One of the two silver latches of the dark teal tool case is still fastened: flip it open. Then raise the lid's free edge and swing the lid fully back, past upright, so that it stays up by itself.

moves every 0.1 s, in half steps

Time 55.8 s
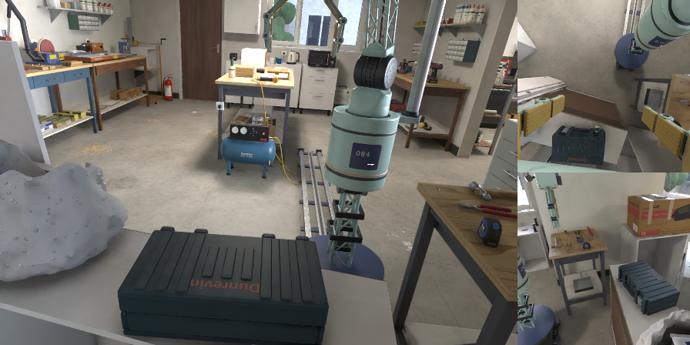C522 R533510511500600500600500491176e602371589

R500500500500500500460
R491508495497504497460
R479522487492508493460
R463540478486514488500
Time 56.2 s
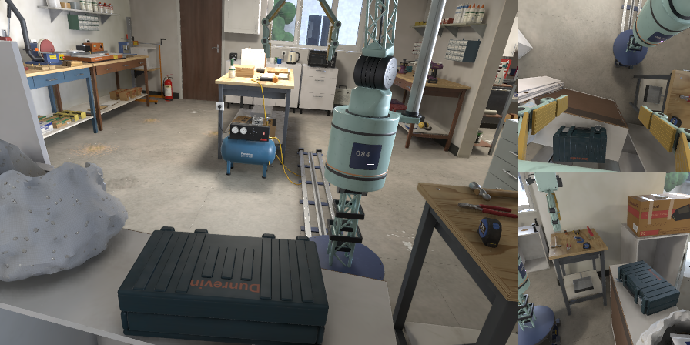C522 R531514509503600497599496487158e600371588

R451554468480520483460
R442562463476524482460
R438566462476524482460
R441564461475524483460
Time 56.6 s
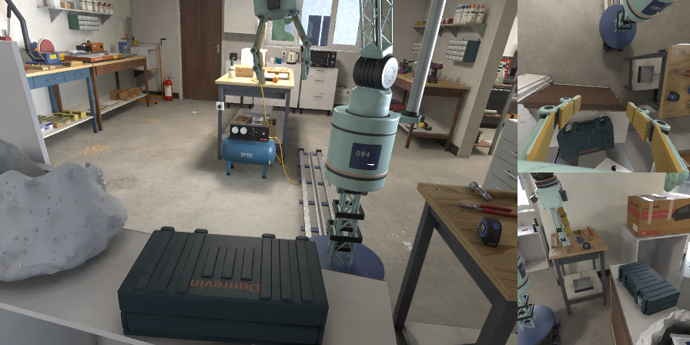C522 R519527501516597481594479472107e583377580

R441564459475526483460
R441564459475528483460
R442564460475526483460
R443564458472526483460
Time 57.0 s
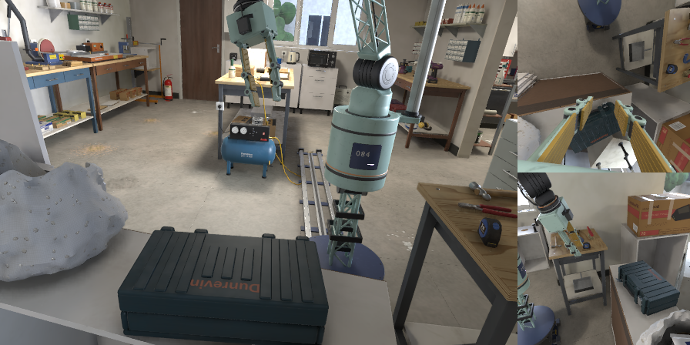C522 R507540492524589462583461461049e563386574

R442566457472526483460
R442566457475526483460
R445564457475528483473
R446564455475528483500
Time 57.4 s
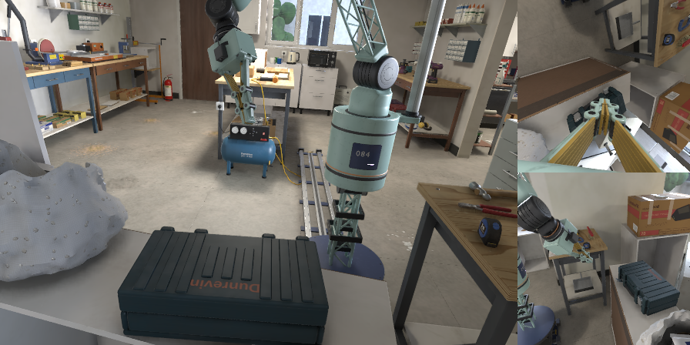C522 R495554483527578443568443454000e543399570

R447564454473528485500
R447566451472528483500
R449564452473528482500
R447566451475528483500
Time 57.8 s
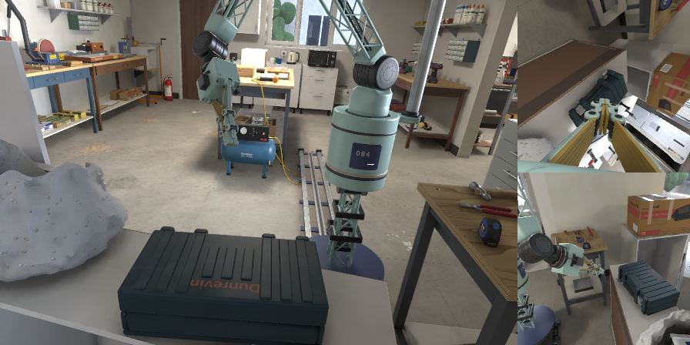C522 R484568472525563427550427454000e524415565

R450566448475528483500
R455564445473528482500
R455566445473528482500
R458566445475528483500
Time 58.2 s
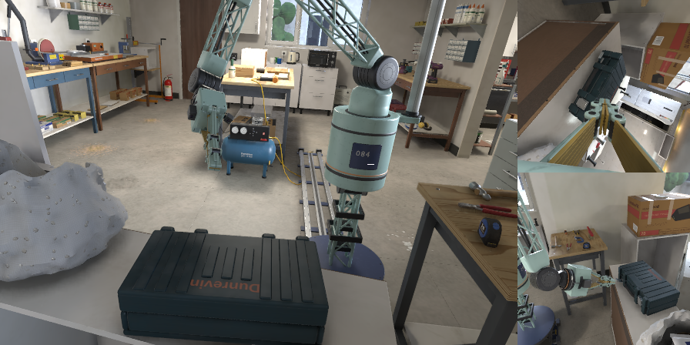C522 R474582461519547414531414460000e509435559

R461566442475528483500
R465564437475530483500
R469564435475530483500
R476560436476528482500
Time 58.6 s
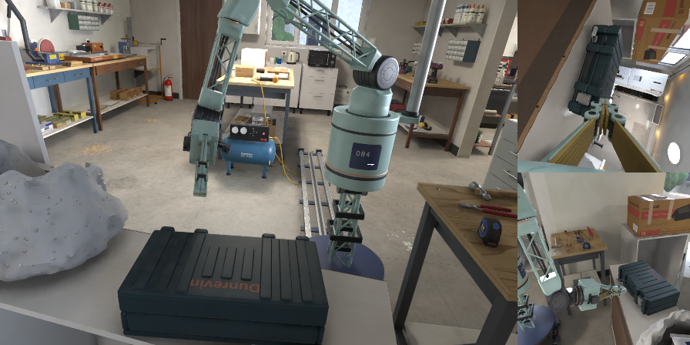C522 R467596447507530405512405471000e499458550

R480554440478526483500
R489542448481522489500
R495532461485518492500
R497518476491512495500
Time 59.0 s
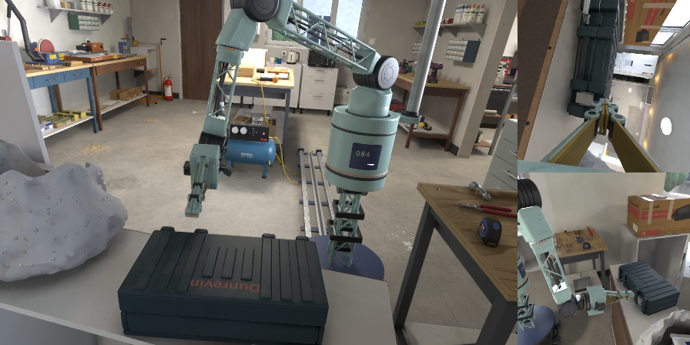C522 R465604438498519402501402481000e497475539

hold
hold
hold
R500504494
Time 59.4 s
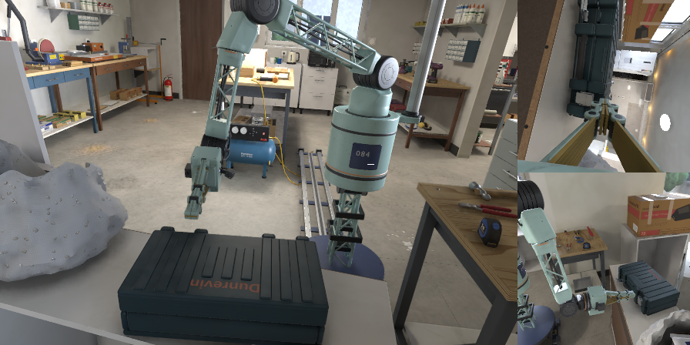C522 R465605437496517402500402483000e497477538

R494516471
R487530448
R489532445
R494520458
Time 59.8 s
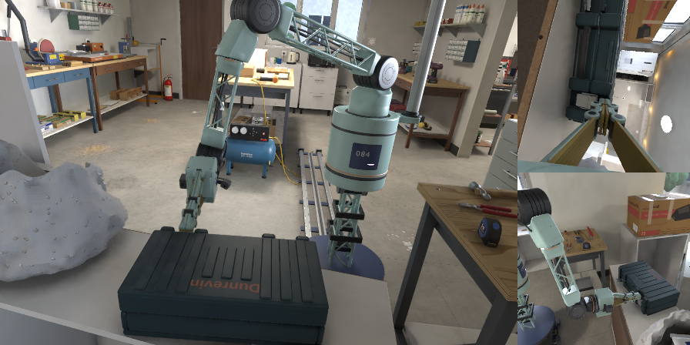C522 R463610428497517402500402483000e498483533

R498514475
R499512486
R501514496
R502518501
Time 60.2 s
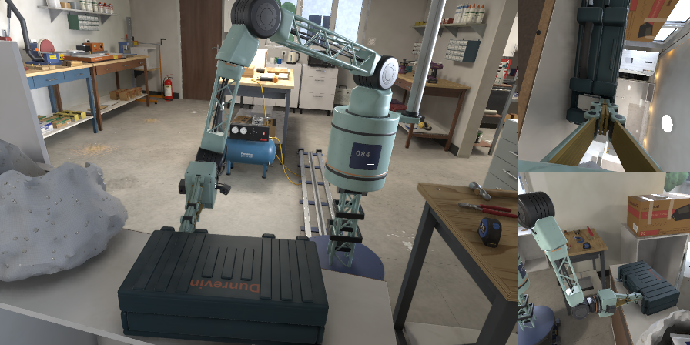C522 R463612425496517402500401483000e498486530

R501516508503502500500
R501516517507500498500
R502518523510500498500
R502520525511500499500
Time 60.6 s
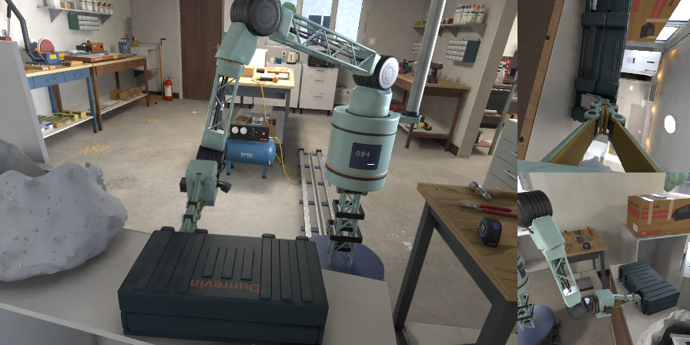C522 R463614429496520402499402480000e498485532

R502524525511500499500
R502526523511500499500
R501526520511500499500
R501526517510500501500
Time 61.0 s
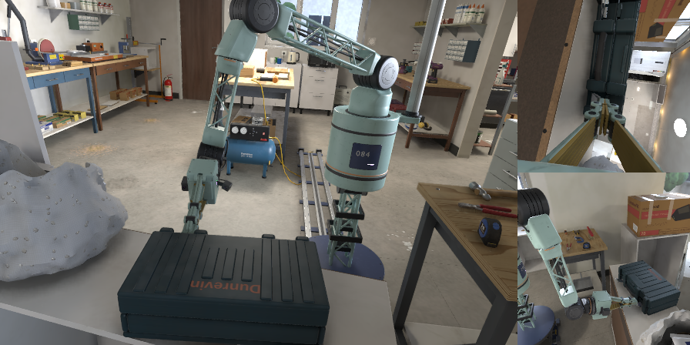C522 R463618434496527404499404473000e497483534

R501526511508500499500
R502522510508500499524
R506494511500500500500
R518464513490500499500
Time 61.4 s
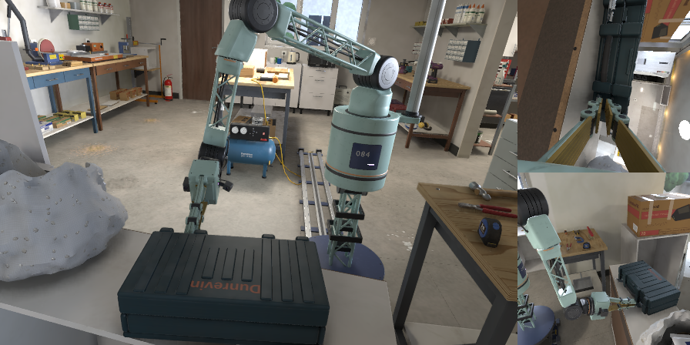C522 R464620437496529404499404471016e496483535

R550452512479500500500
R585456503472500502500
R604474484469500502500
R604488469472498502500
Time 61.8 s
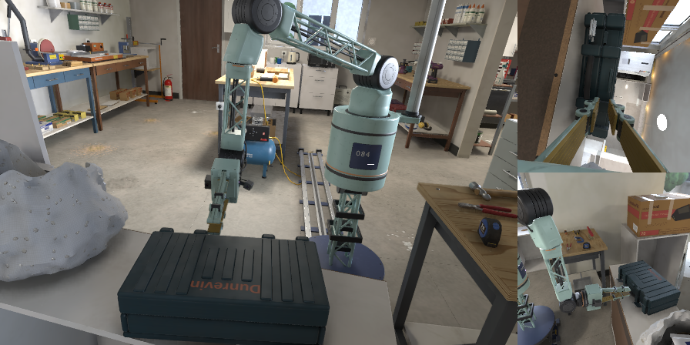C522 R482612436495512401500401488024e499483531

R588500463476498500500
R565500469482498500500
R534502482489498501500
hold
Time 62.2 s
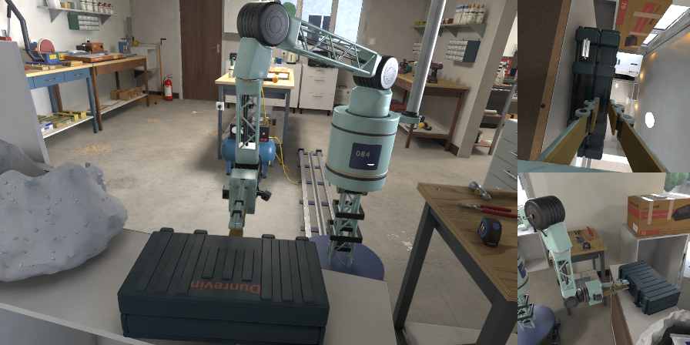C522 R493612431495503400500400497024e504491520

R503500500
hold
R500500497
R497500479497498500500
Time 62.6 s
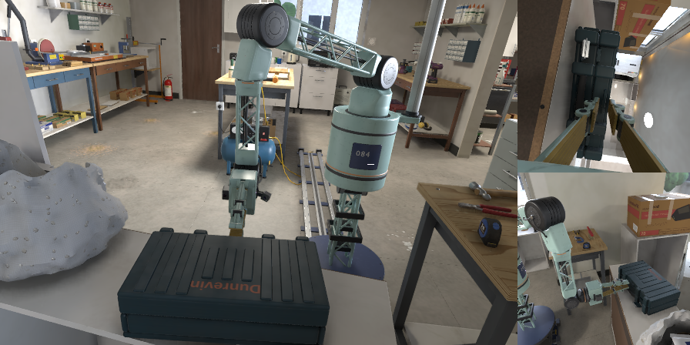C522 R493612430496502400500400498024e504492520

R496502462496498499500
R499502462
R500500476
R499498489500500500500
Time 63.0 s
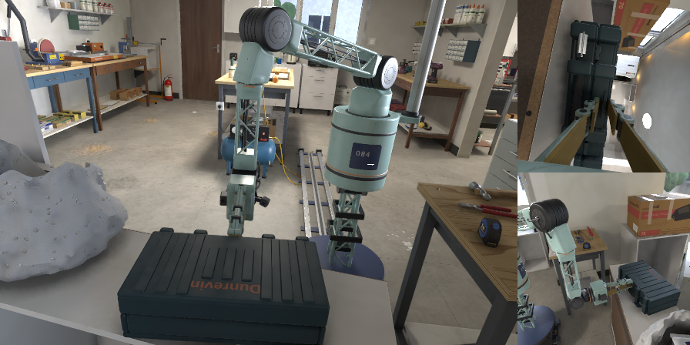C522 R493612423497500400500400500024e506495517

hold
hold
R501500498500500500476
hold
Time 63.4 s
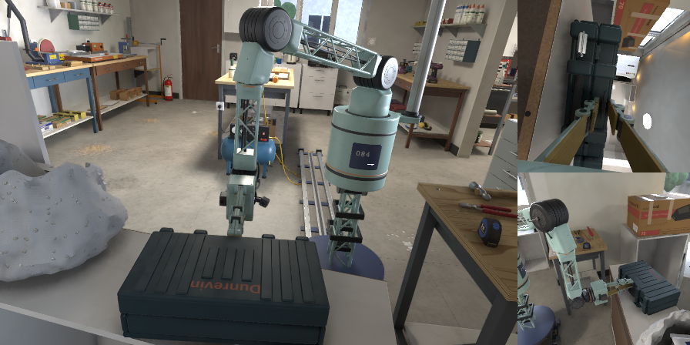C522 R493612423497500400500400500021e506495517

R500500500
hold
hold
hold
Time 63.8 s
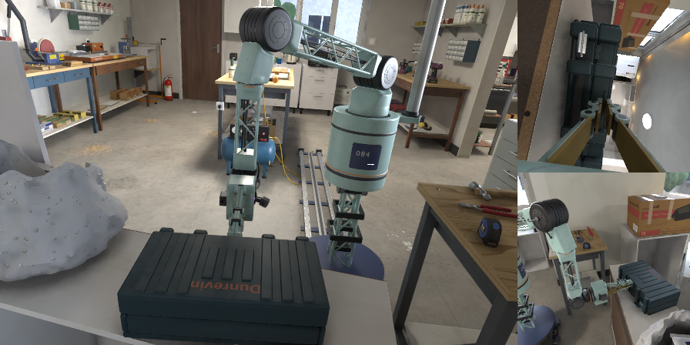C522 R493612423497500400500400500009e506495517

hold
hold
R500498500503500500500
R498484499508500499500
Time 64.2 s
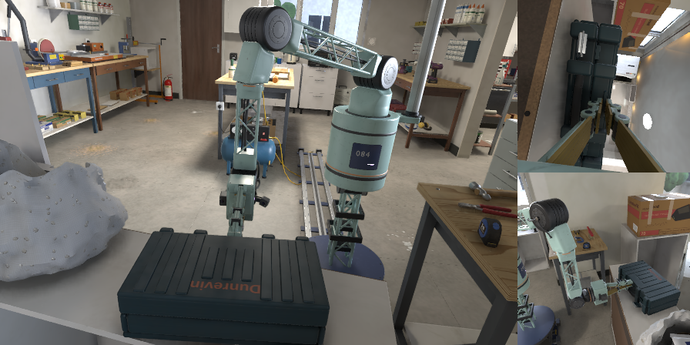C522 R493612423497501400500400499008e506494517

R500468497517500499500
R498450493527500500500
R501440490533500499500
R501434487535500499500
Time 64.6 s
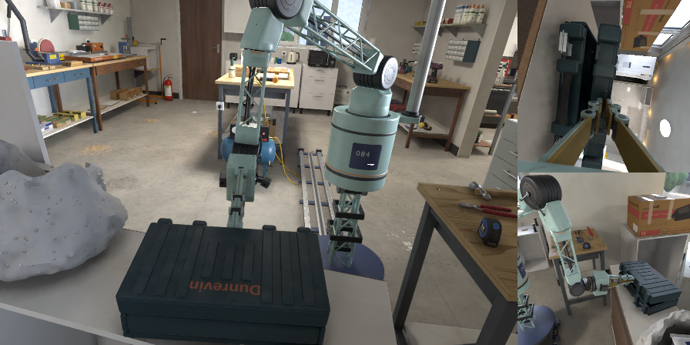C522 R493602421497521402499402479008e512473519

R500432484534500498500
R500436482531500498500
R499444480527500500500
R499460486518502500500
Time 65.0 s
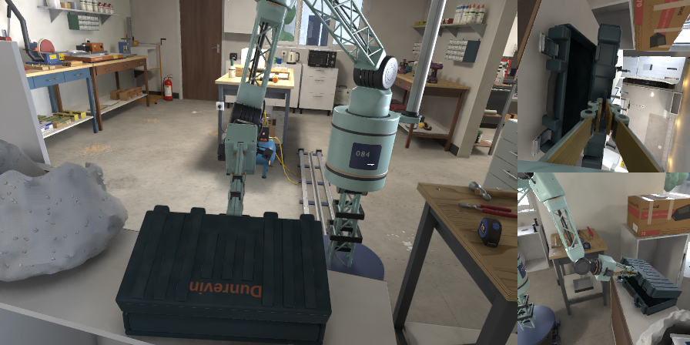C522 R493590417498543410499409457008e525446523

R500480494508502499500
R500494500
hold
hold
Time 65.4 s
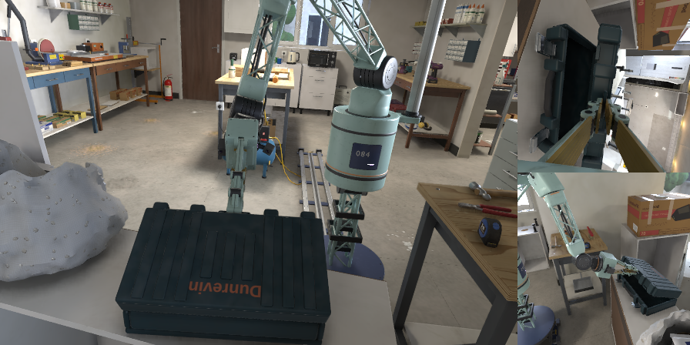C522 R493588417497544410499410456008e528442524

R499486492507500501500
R499472480517500499500
R502454464528500498500
R501448456533502499500
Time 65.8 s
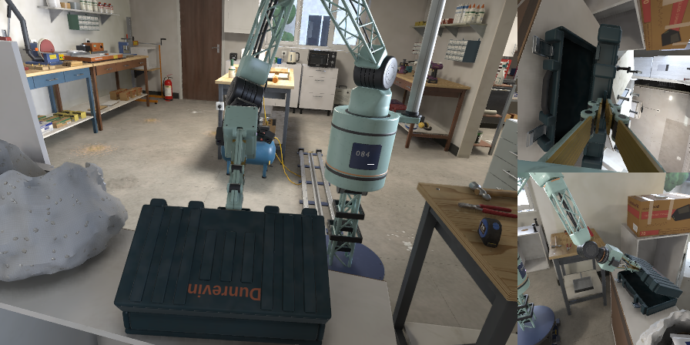C522 R493582411499557418498418443008e535435524

R500454457530502499500
R498464466521502500500
R499472470517502502500
R499472470514502502500
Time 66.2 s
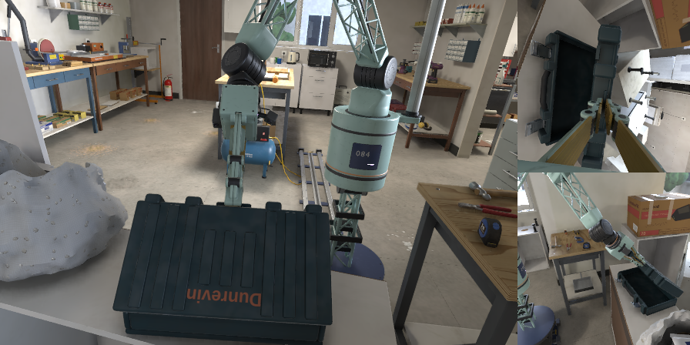C522 R493575404499571430497430429008e544427523

R499474470514502502500
R499478470514502502500
R499480470514502502500
R498480469514502502500
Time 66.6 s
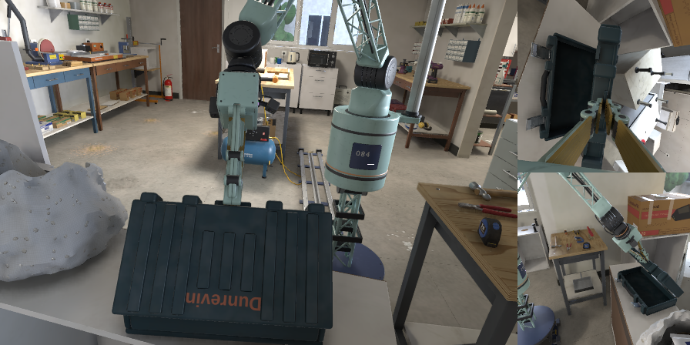C522 R492571398500579439497439421008e548427520

R499482467514502502500
R498484466514500502500
R499486465514500502500
R500486463514500502500
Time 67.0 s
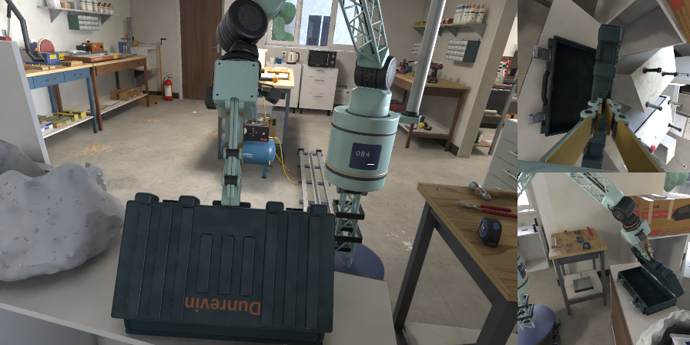C522 R492568391500586450497450414008e551430515

R500488457517500502500
R498488448523500501500
R499490441526500501500
R498496445523500504500
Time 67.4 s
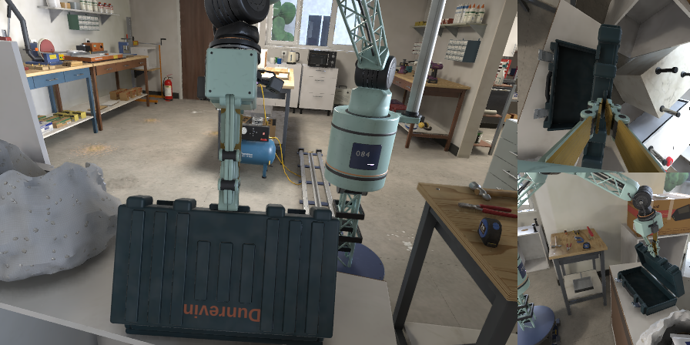C522 R492564381501594467497467406008e552442504

R500500452519500503500
R498504456516500503500
R498512456516500503510
R498516453511500502507
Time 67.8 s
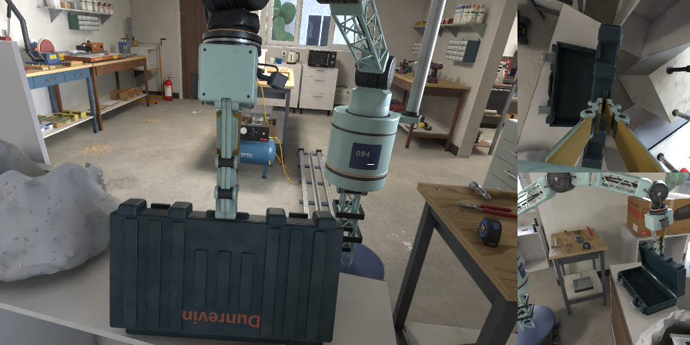C522 R491563372500598480496480402008e551462491

R498520451506500502500
R499522446497500503500
R501520445487498502500
R499524443479498500500
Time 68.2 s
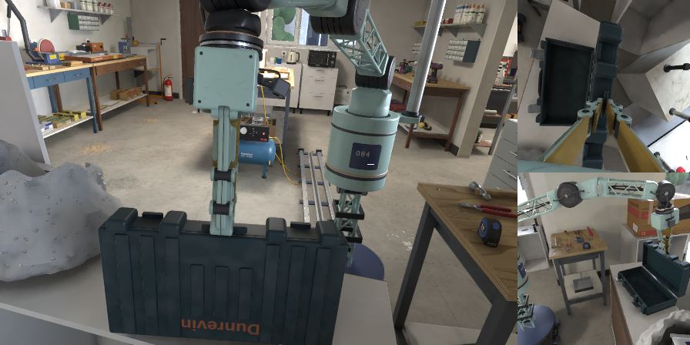C522 R491564362499597477497477403015e551481484

R501524445473498500500
R499526449473500500500
R501526453476500500500
R500526457480498499500
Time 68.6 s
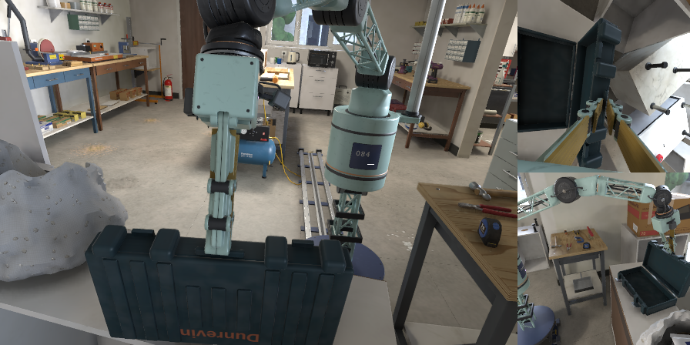C522 R490565351497592462497461408015e551475485

R501524469
R502520483
hold
hold
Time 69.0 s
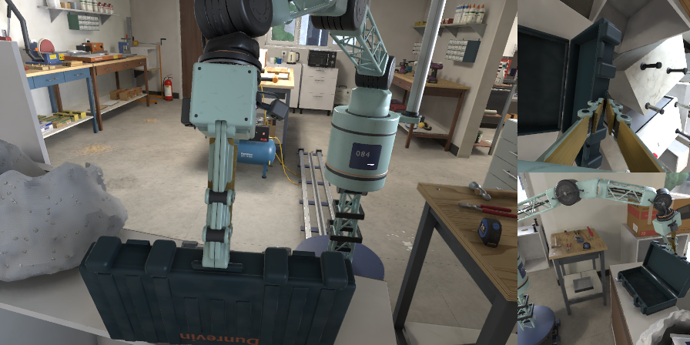C522 R490567348498591458497458409014e551478485

R503510500
hold
hold
R503494508500500500514
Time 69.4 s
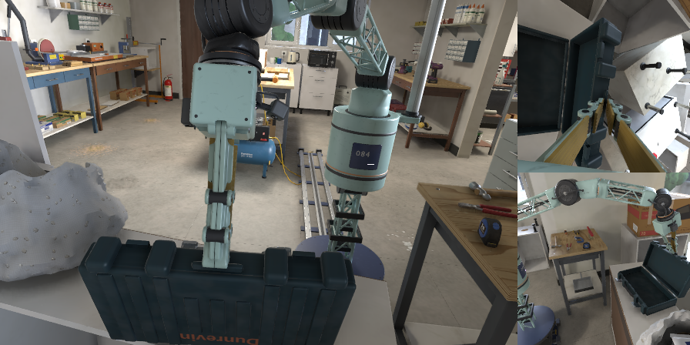C522 R490567348498591458497458409014e551478485

R503474518500500500540
R504446532500498500540
R502428544500498500540
R504420554501500498540
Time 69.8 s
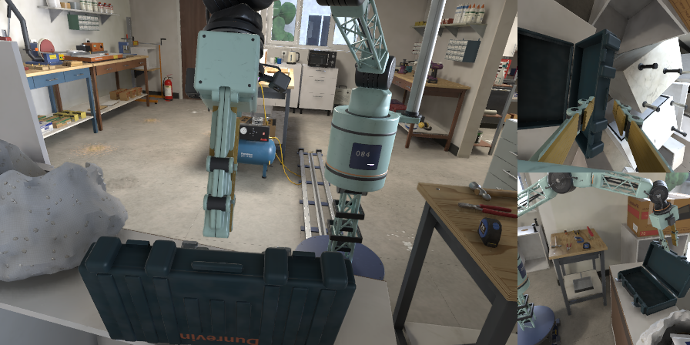C522 R490555355498590457497457410056e552463490

R504420559501500498540
R504434554501500498540
R503450545503500497540
R502474525504498498540
